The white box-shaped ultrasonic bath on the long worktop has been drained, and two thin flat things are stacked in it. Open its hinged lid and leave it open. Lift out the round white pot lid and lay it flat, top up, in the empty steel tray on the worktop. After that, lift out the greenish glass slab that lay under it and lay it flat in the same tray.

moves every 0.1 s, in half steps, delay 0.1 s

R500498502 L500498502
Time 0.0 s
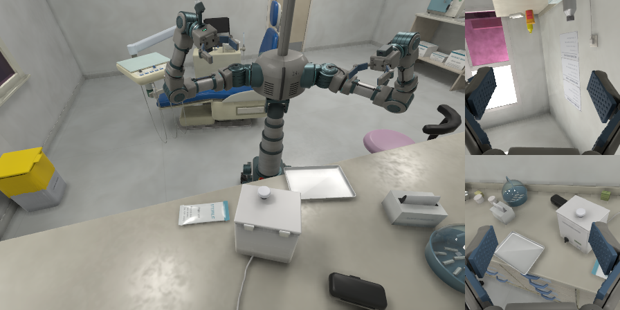C542 R492558431563526427422517440096e429616488 L605579424423535446551484416096e685627475

B502498498
B507492493
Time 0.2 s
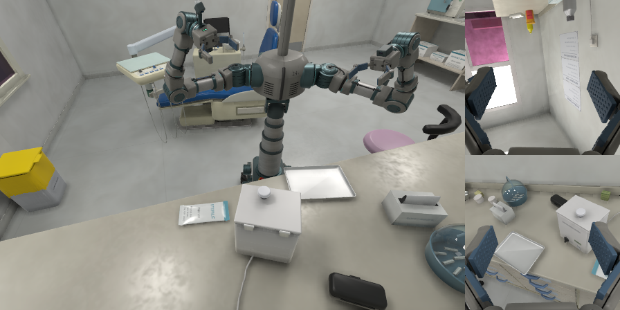C542 R492558431563526427422517440096e429616488 L605579424423535447551484416096e685627475

B514484486
B521476478
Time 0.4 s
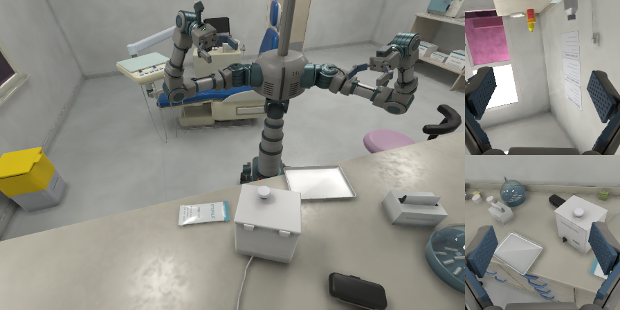C542 R490557431561526426421516441096e427616488 L603579422422534448550484415096e683627472

B527468471
B532462466
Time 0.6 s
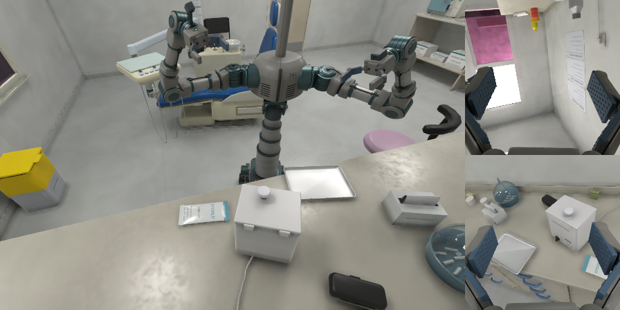C542 R480558428559527423419517444096e420616489 L593579415420534451547484413096e675627464

B536457461
R493498505 B539453457
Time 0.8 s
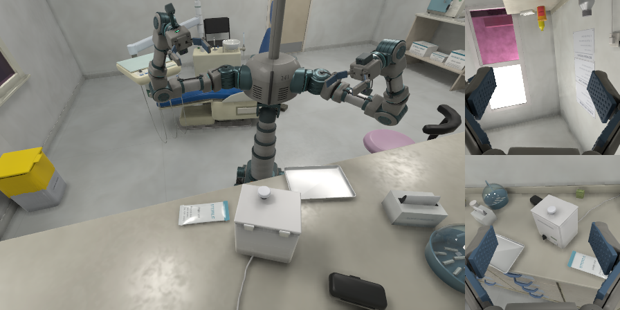C542 R463558426554526420416517448096e409617490 L576579407418535455542484411096e662626451

L499496504 B542450455
B544449453
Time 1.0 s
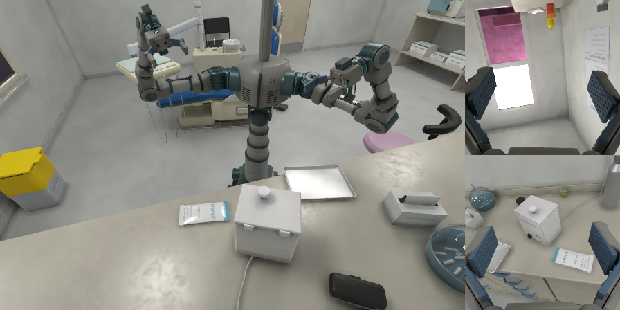C542 R445558425549526417413517454096e395616492 L555579398415535461536484408096e646626437

B544448453
B542449454
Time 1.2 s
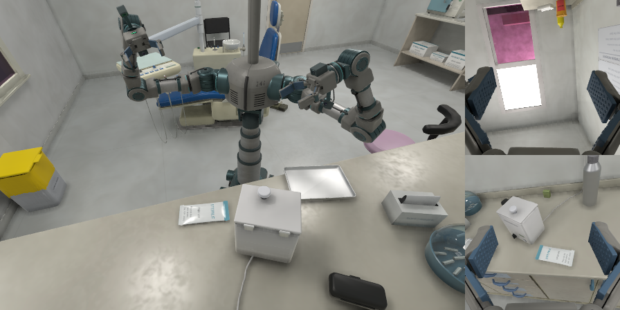C542 R425558424543526414410517460096e381616495 L533579390412535467529484406096e627626423

B540452456
B537456459
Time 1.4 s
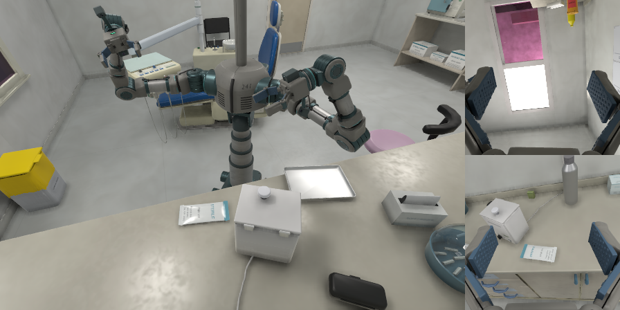C542 R405558425537526411407517467096e367616498 L511579384410535473523484404096e607627410

B533460464
B529466469
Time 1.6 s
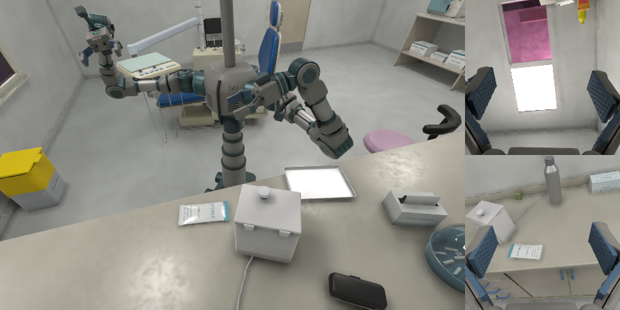C542 R389558428532526409406517472096e354616502 L492579380409535478517484403096e589627400

B523474475
B516482483
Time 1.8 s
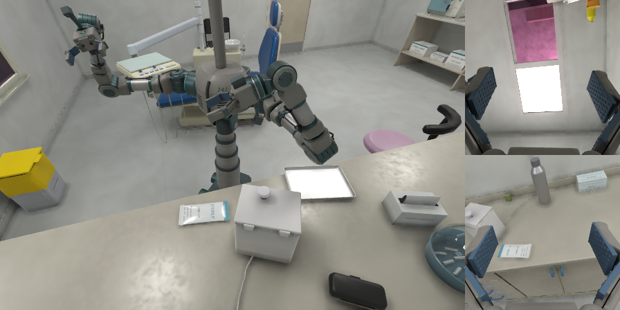C542 R376558430528526407404518476096e345616506 L477579378408535482513484402096e574627393

B509489490
hold
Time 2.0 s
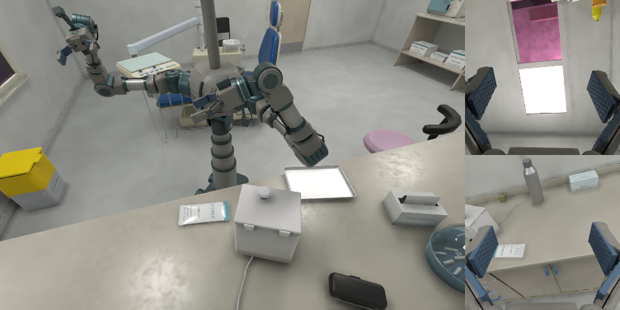C542 R370558431526526407404518478096e339615508 L470579377408535484511484402096e566627389

hold
hold
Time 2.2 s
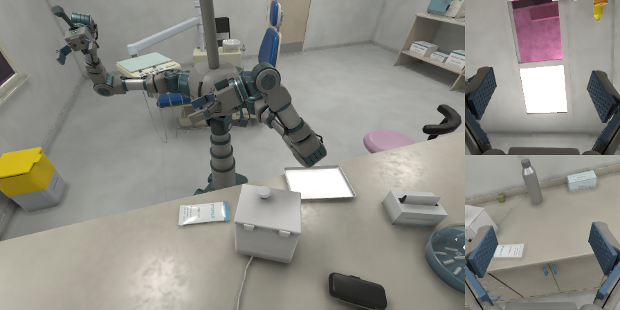C542 R370558432525526407404517479096e338615509 L470579377408535485510484402096e564627388

hold
hold
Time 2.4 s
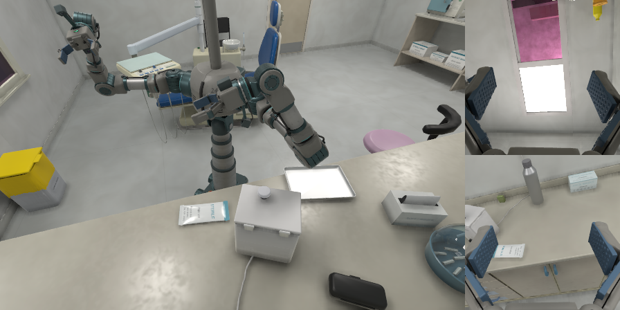C542 R372558431525526407404517479096e338615509 L471579376407535485510484402096e565627388

hold
hold
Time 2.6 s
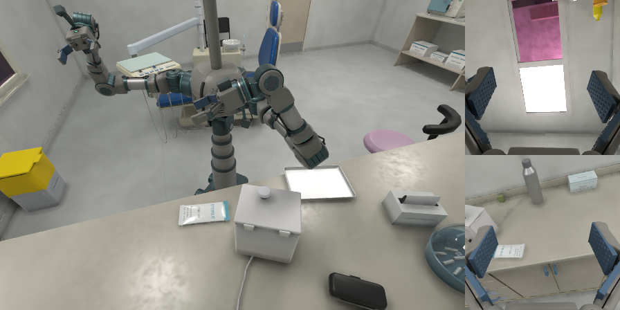C542 R371558431525526407404517479096e338616509 L471579376407535485510484402096e564627388

hold
hold
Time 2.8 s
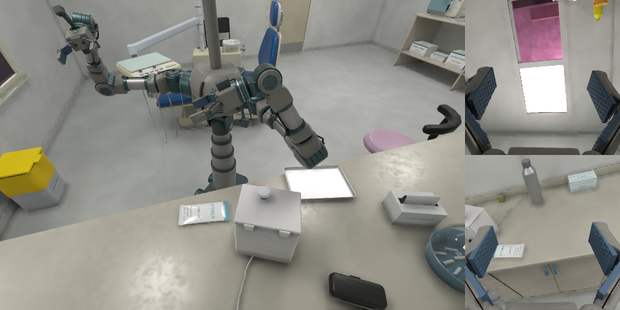C542 R370558431525526407404517479096e338616510 L470579377408535485510484402096e564627388

hold
L521512495504486497500
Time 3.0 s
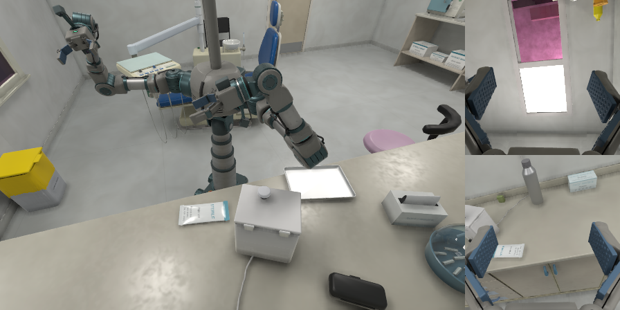C542 R371558431525526407404517479096e338616510 L470579377408535485510484402096e564627388

L545526487509470495500
L564538482513456494500
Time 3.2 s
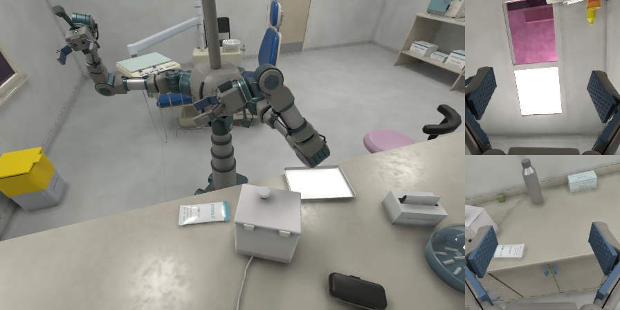C542 R370558431525526407404517479096e338616510 L473581375409536479517486403096e566627389

L573546477515448494500
L575548476517446491500
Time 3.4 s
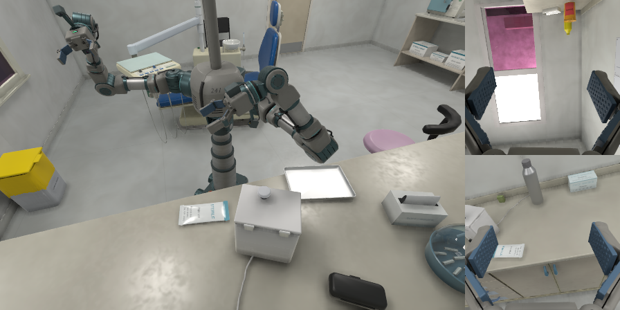C542 R371558431525526407404517479096e338616510 L480586373415540465534490406096e574626394

L575548476519446491500
L575548476517446491500
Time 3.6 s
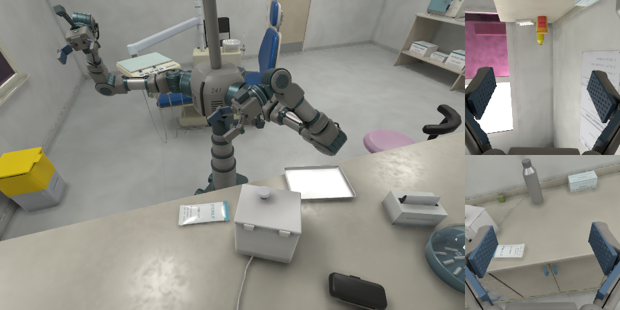C542 R371558431525526407404517479096e338616510 L488591370425545452552495415096e583624401

L577550476517446491479
L578550478517446491500
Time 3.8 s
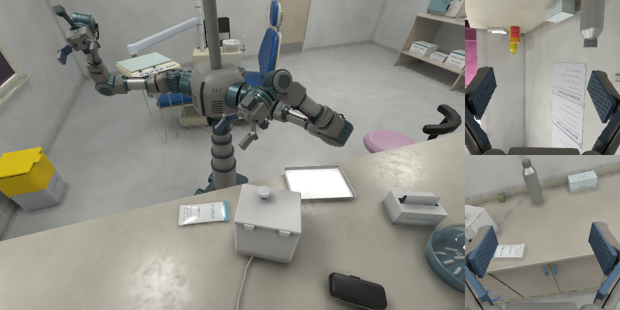C542 R371558431525526407404517479096e338616510 L496597367437550441568499427096e590620408

L578550478517446489500
L578548480517446489500
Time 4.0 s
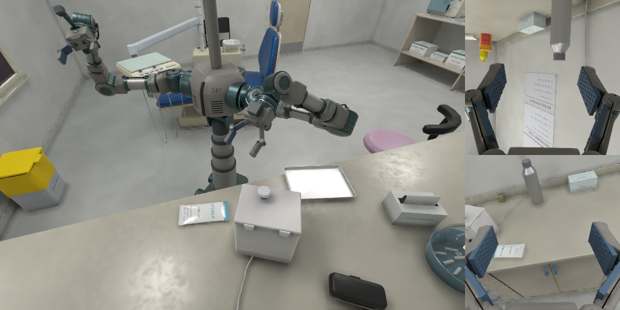C542 R371558431525526407404517479096e338616509 L504602364451556433581501442075e596615416

L576548480517448491500
L562538484515458492500
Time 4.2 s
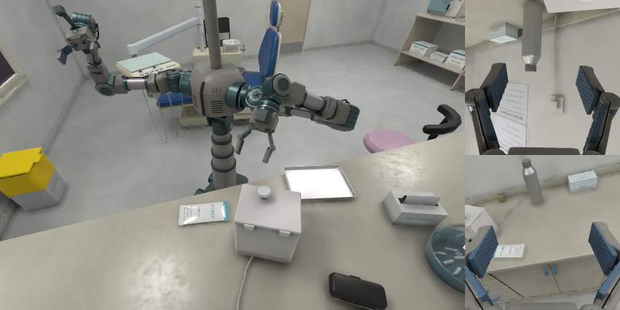C542 R371558431525526407404517479096e338616509 L512608362467561428591501459075e598612419

L545528491511470494500
L524514496506484497500
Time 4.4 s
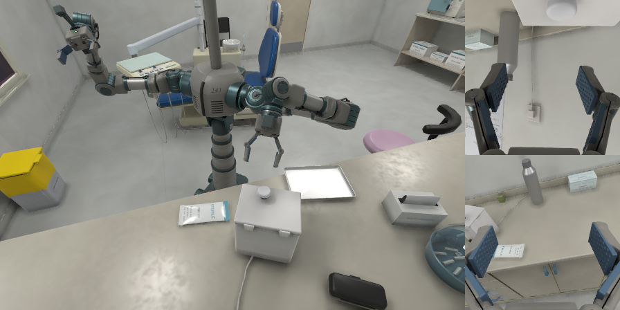C542 R371558431525526407404517479096e338616509 L518612360479566428596501473075e598611420

L510502500502494498500
hold
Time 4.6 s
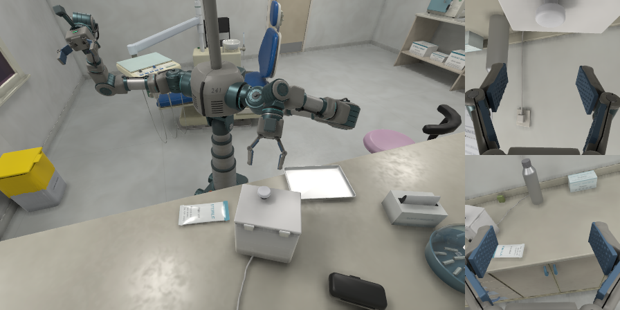C542 R371558431525526407404517479096e338616509 L520613359483567428597501477075e599611420

hold
hold
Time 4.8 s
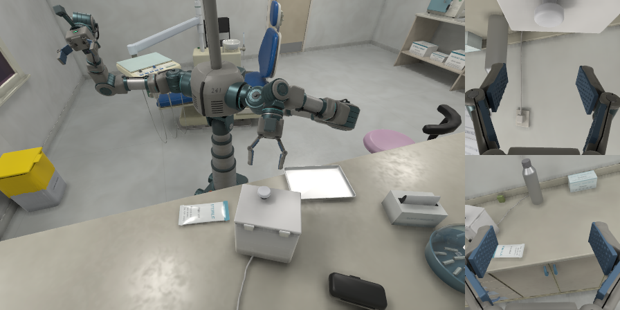C542 R371558431525526407404517479096e338616509 L520613359483567428597500478075e598612420

hold
L501498504
L501496506
hold
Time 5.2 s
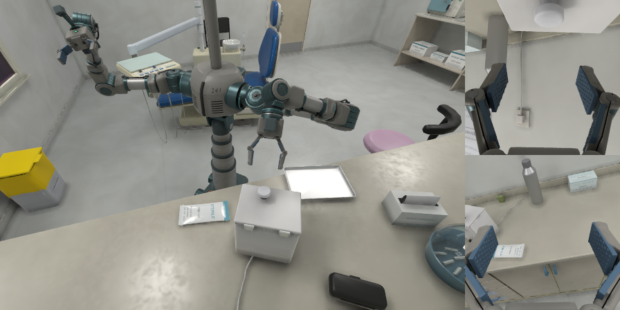C542 R371558431525526407404517479096e338616509 L520613359483567428597500478075e598612419

hold
hold
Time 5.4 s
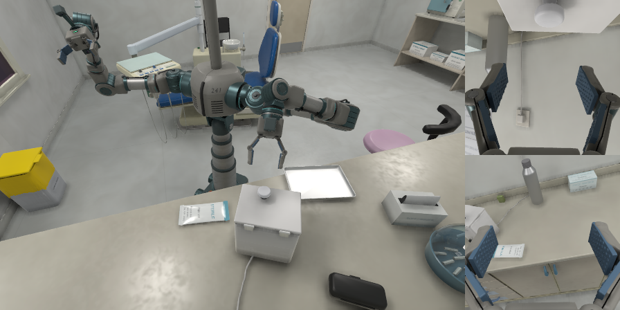C542 R371558431525526407404517479096e338616509 L520613360483567428597500477075e598612419

L501518496498500500500
L502540488496498501500
